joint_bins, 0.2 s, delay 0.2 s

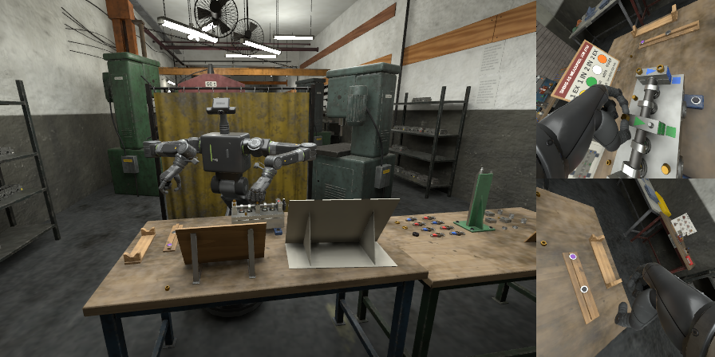R joints 96 14 -89 90 57 -103 94, 531 -46 203, -5 -10 -99, 90 -43 0, 18, tips 17 24 107, 17 70 108, 6 43 74, -10 40 66, -22 39 60. L joints 47 88 -49 118 82 -50 7, 412 359 143, 0 -1 -100, -91 42 0, 1, tips 12 -35 107, 23 -56 108, 6 -45 69, -10 -42 62, -21 -40 56. Torso joints 288. Base. Camera 1533 757 590, -92 -28 -26, -29 96 -1

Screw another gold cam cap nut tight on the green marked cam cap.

128 128 128 128 128 128 128 47 128 128 128 128 128 128 128 128 128 128 128 128 128 128 128 128 128 128 128 128 128 128 4 123 137 131 133 120 131 128 128 128 128 128 128 128 128 128 128 128 128 128
